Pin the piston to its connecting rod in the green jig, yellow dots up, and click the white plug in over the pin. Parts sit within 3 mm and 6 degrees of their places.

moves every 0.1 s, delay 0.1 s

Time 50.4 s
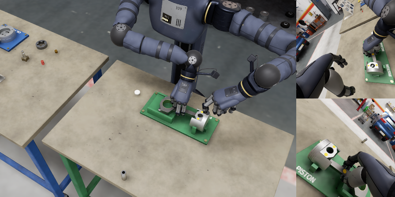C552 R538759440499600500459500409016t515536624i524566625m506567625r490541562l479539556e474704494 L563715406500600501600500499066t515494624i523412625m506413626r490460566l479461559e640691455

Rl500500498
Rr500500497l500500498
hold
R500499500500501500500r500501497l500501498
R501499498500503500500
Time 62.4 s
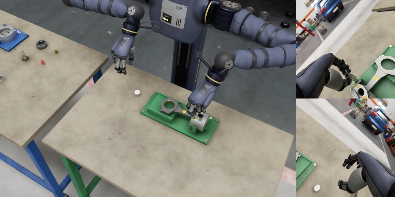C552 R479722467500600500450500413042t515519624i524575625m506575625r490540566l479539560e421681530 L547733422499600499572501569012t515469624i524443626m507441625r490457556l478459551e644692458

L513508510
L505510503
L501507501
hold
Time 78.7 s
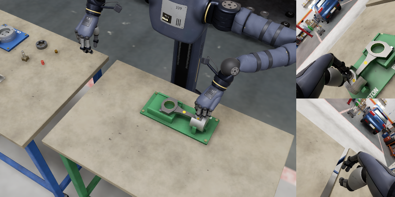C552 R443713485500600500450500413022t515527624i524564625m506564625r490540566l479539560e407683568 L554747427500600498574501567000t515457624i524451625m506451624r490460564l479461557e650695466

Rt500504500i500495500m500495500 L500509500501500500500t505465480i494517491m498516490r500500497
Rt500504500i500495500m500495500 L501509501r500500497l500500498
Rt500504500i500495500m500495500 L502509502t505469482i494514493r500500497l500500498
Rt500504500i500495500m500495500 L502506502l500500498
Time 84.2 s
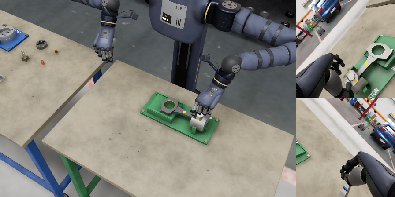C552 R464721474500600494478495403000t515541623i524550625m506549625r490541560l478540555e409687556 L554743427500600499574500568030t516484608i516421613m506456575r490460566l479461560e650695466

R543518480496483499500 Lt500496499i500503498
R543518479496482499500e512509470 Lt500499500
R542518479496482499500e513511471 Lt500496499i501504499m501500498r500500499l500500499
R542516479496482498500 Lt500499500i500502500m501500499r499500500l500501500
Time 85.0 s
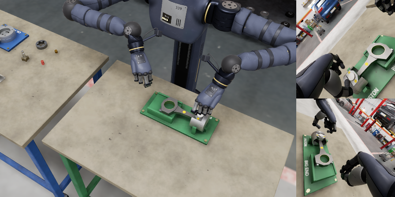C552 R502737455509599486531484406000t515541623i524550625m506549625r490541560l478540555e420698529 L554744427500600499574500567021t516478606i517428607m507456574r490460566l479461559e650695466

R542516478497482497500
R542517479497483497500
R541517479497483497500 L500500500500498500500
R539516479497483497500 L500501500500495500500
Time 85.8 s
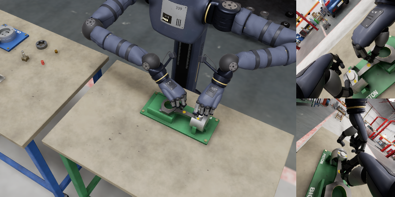C552 R535751438522597487568475431000t515541623i524550625m506549625r490541560l478540555e442708508 L555744426499600499562501578022t516479606i517428607m506456574r490460566l479461560e649695465

R499510500 L499511500500492500500
R498507500 L500518500500497500500
R499506500 L501517500500499500500
R500506500t500508498i499496499m500497499 L501512500
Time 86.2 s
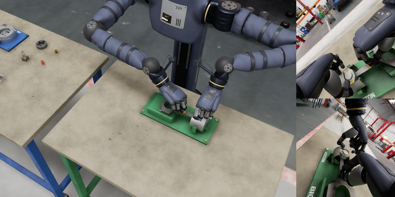C552 R535755438522597486568475431000t516542623i524550625m506549625r490541560l478540555e443711508 L554750426500600500554500584022t516479606i517428607m506456574r490460566l479461560e648696463

Rt502519493i497490496m499491496 L500509500
Rt504529486i495485493m498486492r500501498l500501499 L500507499
Rl501501498
R500505500t503526486r500501497
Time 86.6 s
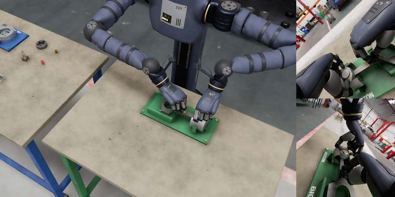C552 R535755438522596486568474432000t516547622i526547624m507548624r490542559l478541554e443711508 L555753426500600500554501584022t516479606i517428607m506456574r490460566l479461560e647696462

Rt502524487i493489495m498488493l500501498 Lt501496500i500504501
Rt502523488i493490495m498489493r500501498 Lt501495500
Rt503523487i494487494m498488493l500500498 Li501505500
Rt504524487i498482492l500500499 Li500500499
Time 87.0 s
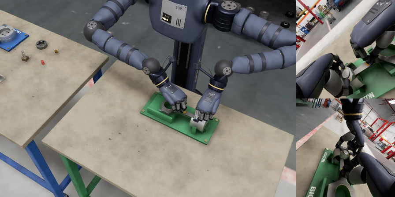C552 R535755438522596486568474432000t515547622i520552626m506548624r490543557l478542552e443711508 L555753426500600499554501584017t517475606i517430608m506456574r490460566l479461560e647696462

Rm499488493 Lt500498500i500499500
Ri497483492r499500499
Rt503517491i499487494m499492495r499501498l500501498 Lt500498500
Rt501508495i500492496m499496498 Lt500497500
Rt500499499i500498499m500500501r500501498
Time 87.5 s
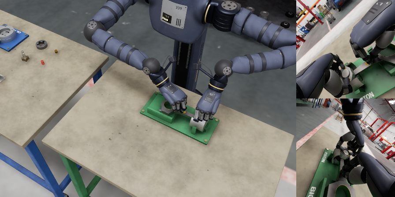C552 R535755438523596486568474432000t515548622i523550625m505547623r490543556l478542551e443711508 L555753427500600500554501584014t517473606i517430607m506456574r490460566l479461560e647696463

Rt499494501i499502501m502503503r500501500l501500500 Lt500499499i500503499r500500499l500500499
Rt499495501r500499502l501499502 Lt501493497i502509497m500500497r500500497l500500498
Ri500499500r500498504l501498504 Lt502486493i503515493l501500497
Rm500504502r500498504 Lt502484493i503514494m500500497r500500497
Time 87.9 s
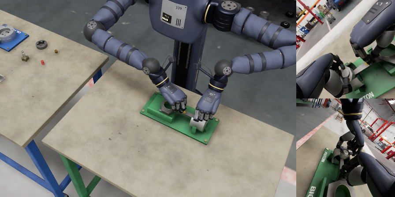C552 R535755438522596486568474432000t516546621i525551626m505546623r490544555l478542550e443711508 L555753427500600500554500584011t517471606i518434606m506456574r490460565l478461559e648696463

Rr500499503l501499503 Lt502483492i502514493m500500497r500500497l501499497
Rt499497501 Lm500500497r500500497
Rm499504503r500500501 Li502515493m500500497r500500497l500500498
Rl500500501 Lt502483492m500500497r500500497l500500498
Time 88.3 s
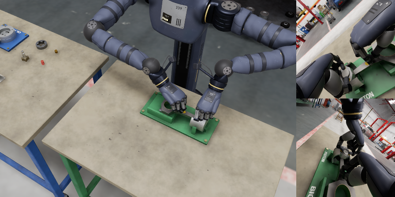C552 R535755438522596486568474432000t516545621i525551626m505547623r490542560l479540554e443711508 L555753427500600500554500584010t517471606i518434607m506456570r490460562l479460555e648696463

Rt499496500 Lm500500497l500500498
Lm500500497r500499497l500499498
hold
L499499499m500500497l500499498
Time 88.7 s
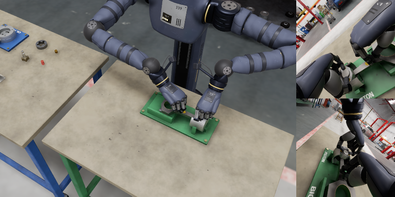C552 R535755438522596486568474432000t516545621i525551626m504546623r490542560l478540555e443711508 L555753427500600500554500584010t517471607i518434607m506456566r490460558l479460553e648696463

L499497499
Rm500505503 L499496499t502483491m500499498r500499499l500499499
L499495499
L499494499t502481490i503516492r499499499
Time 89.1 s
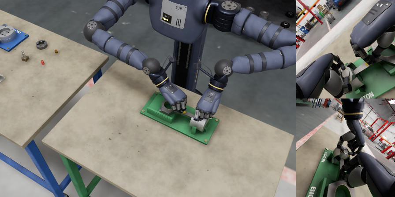C552 R535755438522596486568474432000t516544621i525551626m504546623r490542560l478540555e443711508 L555753427500600500554500584010t517471607i517435607m506456563r490459557l478459551e647696462

hold
Rm499505503 L500495500t502480489i503517490r500499499
hold
Ri499499500
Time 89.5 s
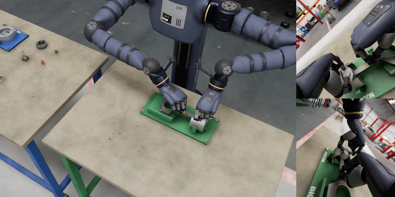C552 R535755438522596486568474432000t516544621i525551626m504546623r490542560l478540555e443711508 L555752427500600500554500584010t517470608i517435609m506455562r490458556l478458551e648696463

hold
Lt502485492i503513493
L499498500t501495498i501505498
Rt500498501 L499500500t500501500i500499500
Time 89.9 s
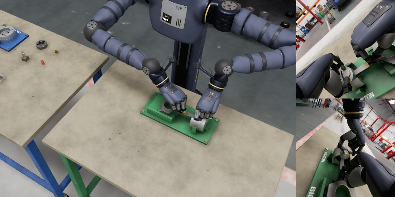C552 R535755438522596486568474432000t516543621i525550626m504546623r490542560l478540555e443711508 L555752426500600500554501584010t518471608i518435609m506455562r490457556l478458551e647696463

Lt499502500i499497500
R499503500 L500499500t499504500i499495500
R499498500 L500495500t499505500i499495500
R499491500 L501490500t499511500i499489499m500501505r500501504l501502502
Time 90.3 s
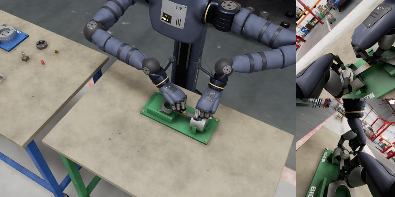C552 R535755438522597486568474431000t516543621i525550626m504547623r490542560l478540555e443711508 L554751426500600499554501584015t517473608i517432609m506455562r490457556l478458551e647696463

R500482500i500499499 L501483501t497514507i498483510m500501506r500501503l501503503
R500476502i500501500 L502477501t498516513i498482515m500500506r500502507l501502506
R499474506t500490502i501509502m501509502r500499502l501500501 L506475503t499513513i499489513m500500506r500501504
R499473512t500473502i503526503m501526502r500500502l501499503 L510473504m500500505l500500503
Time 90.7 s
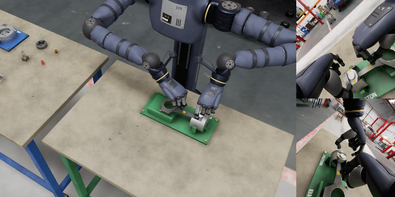C552 R535747438522597487568475431000t515541622i524548625m504551626r490542560l478540555e442707508 L555743426500600500554501584041t514490618i514411621m506456569r490459561l479461556e648695463

R498469519t501463501i502536502m501534500r500501503 L518470507m500501504r500500502l500500502
R497467525t500470500i500532499m501525499r500500503l500499503 L524468509t500501501l500500502
R497469526t500484499i498518497m501516498 L524470509m500500501r500500502
R497474522t500495500i498508498l500500502 L521474508r500500502l500500501
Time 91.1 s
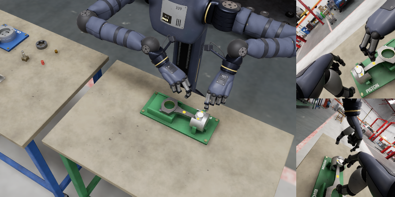C552 R534733447522597486568474431065t515505624i525585627m505584627r490542564l479539558e438699510 L564730429499600499554501584046t515495623i515411624m506457574r490459564l479461559e654695471

R498482515m501504499r500499501 L515482505
R499489509t500501501 L509490502
R500495504t500501500r500499501 L504495501
Rt500501500
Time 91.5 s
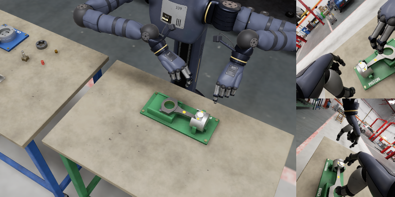C552 R533726453522597486568475431072t515503624i524589626m506590626r490540565l479539560e435694513 L570723431499600499554501584047t515496623i515411624m506456574r490460566l478461559e657696477

hold
R499500500
hold
hold
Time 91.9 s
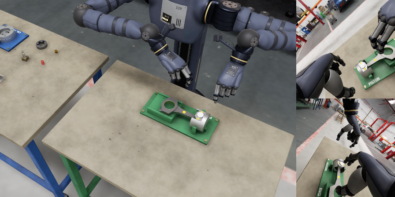C552 R533726454522597487568475431071t515504624i524589626m506590626r490540566l479539560e435694513 L570722432500600500554500584047t515496623i515411624m506456574r490459566l478461559e657696477

hold
hold
hold
hold
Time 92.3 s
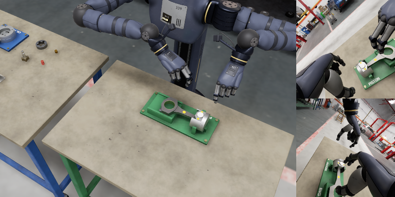C552 R533726454522597487568475431071t515504624i524589626m506590626r490540566l479539560e434694513 L570722432500600500554500584047t515496623i515411624m506456574r490459566l478461559e657696477

done
